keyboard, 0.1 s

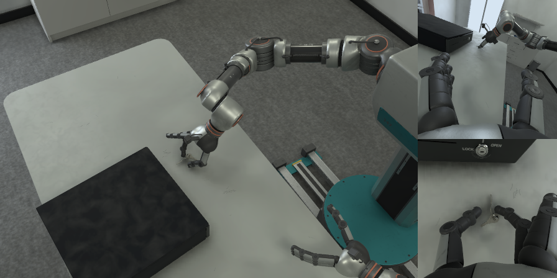R -75 1101 757, -54 83 -13, -55 -23 81, 23, tips 0 -20 144, 23 97 134, 0 21 146, -23 92 137. L 272 997 453, -70 7 71, 68 -24 69, 126, tips 0 76 145, 23 -74 147, 0 -74 147, -23 -74 147. Camera 1123, 0 80 61, 100 1 0

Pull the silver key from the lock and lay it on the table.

R> d3 r1 s5 z10 thumb 0 -1 0 ring 0 2 -1
